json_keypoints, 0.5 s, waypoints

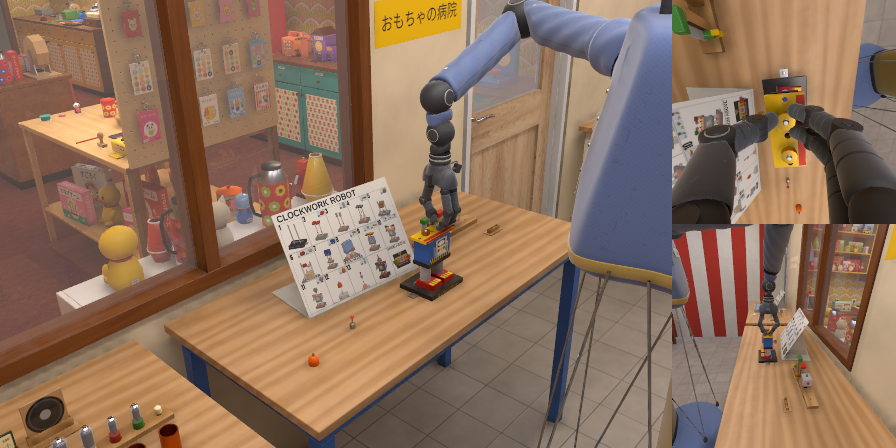R 574 -269 198, 1 -1 -100, -89 45 -1, 12, tips 0 -19 176, 15 13 178, -15 18 178. Base. Camera 20 1373 1000, 43 -80 -42, -89 -46 -5
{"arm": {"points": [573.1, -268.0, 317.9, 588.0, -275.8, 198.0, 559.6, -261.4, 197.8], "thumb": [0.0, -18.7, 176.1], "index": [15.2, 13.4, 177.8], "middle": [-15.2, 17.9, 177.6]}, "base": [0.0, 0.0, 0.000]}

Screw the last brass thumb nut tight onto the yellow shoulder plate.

{"arm": {"points": [573.4, -267.1, 318.1, 575.9, -276.4, 198.0, 572.6, -256.7, 198.1], "thumb": [0.0, -7.1, 170.8], "index": [15.2, 3.4, 174.2], "middle": [-15.2, 8.7, 174.4]}, "base": [0.1, 0.1, 0.000]}
